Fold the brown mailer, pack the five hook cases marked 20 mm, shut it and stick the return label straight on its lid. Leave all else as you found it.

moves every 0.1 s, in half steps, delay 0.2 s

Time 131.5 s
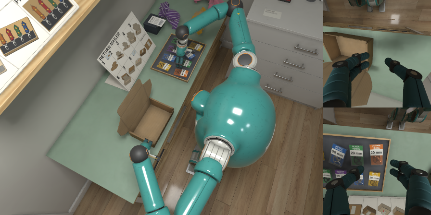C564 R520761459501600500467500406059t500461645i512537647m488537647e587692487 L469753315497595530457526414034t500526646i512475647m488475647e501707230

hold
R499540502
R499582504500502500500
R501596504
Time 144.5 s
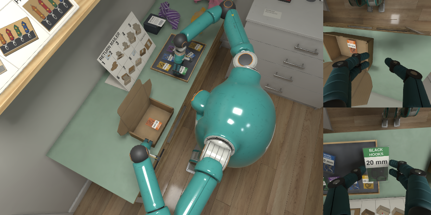C564 R515763442500600500454500411051t500466645i512534647m488535646e572695485 L469753315497595530457526413034t500526646i512475647m488475647e502706230

R475496398
R471498399498502499500e407500453
R467498405e411498446
R462500407500502500500e417502439
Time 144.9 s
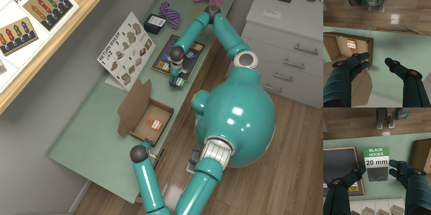C564 R510762423500600501453501412051t500466645i512534647m488535646e556696480 L469753316497595530457526413034t500526646i512475647m488475647e502706230

R453500411e420504434
R443502417e428506429
R438506420e433510426
R436502419
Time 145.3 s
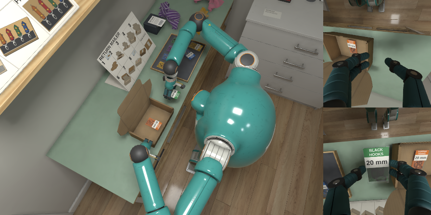C564 R500762400501600501452501412051t500466645i512534647m488535646e533697462 L469753315497595530457526413034t500526646i512475647m488475647e502707230

R441510416
R444512415
R445516417
R450524425
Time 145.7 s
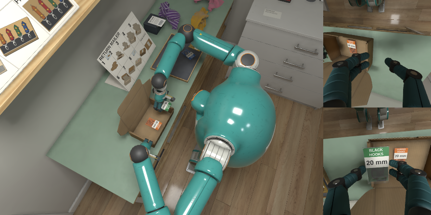C564 R486764382501600501452501412051t500466645i512534647m488535646e520699444 L469753316497595530457526413034t500526646i512475647m488475647e502706230

R459536450
R471550478e488526468
R481572495e494536484
R486584498e497546489
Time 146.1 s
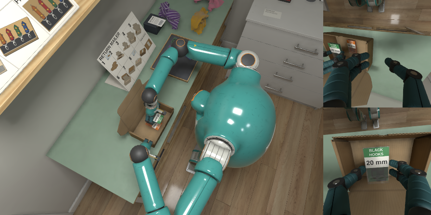C564 R476770369501600501452501412051t500466645i512534647m488535646e515704430 L469753315497595530457526413034t500526646i512475647m488475647e502706230

R494556498
R498520499499500502500t500514497i500488498m500489498
Rt500492502i500504501m500503501
Rm500505502
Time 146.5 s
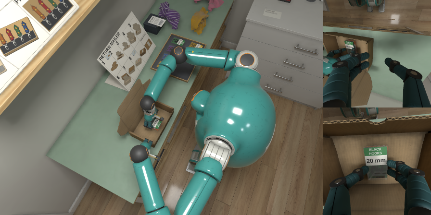C564 R473783368501600500452501412032t500477643i512526645m488527645e514711428 L469753316497595530457526413034t500526646i512475647m488475647e502707230

hold
Rt500497501i500502501m500502501
R502478501t500492500i500508500m500507500
R506444502t500493500m500507500
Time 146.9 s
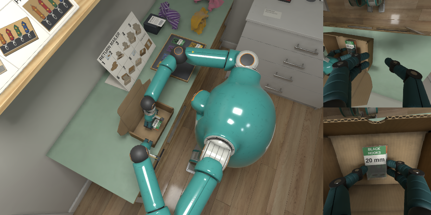C564 R473783368500600500452500412045t500468645i512530646m488531647e514711428 L469753316497595530457526413034t500526646i512475647m488475647e502707230

R517422507i500506500
R533424515
R544440538
R551458567e532466577
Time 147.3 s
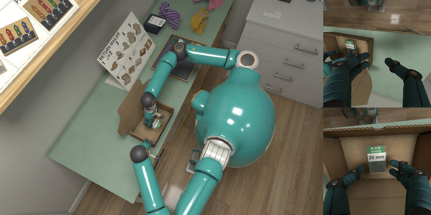C564 R475773369500600500452500412057t500462645i512537646m488536647e515705431 L469753315497595530457526414034t500526646i512475647m488475647e502707230

R554476587e543474590
R556488593
R560494592
R566498588
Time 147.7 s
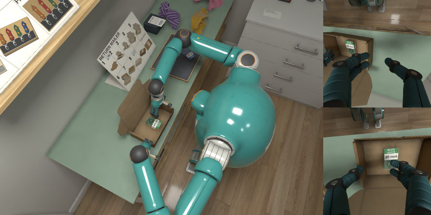C564 R486763381499600500452500412059t500462645i512538647m488537647e521698446 L469753315497595530457526414034t500526646i512475647m488475647e502707230

R566500588
R560500588501502498500
R552500592501506498500e586488568
R545500595501510498500
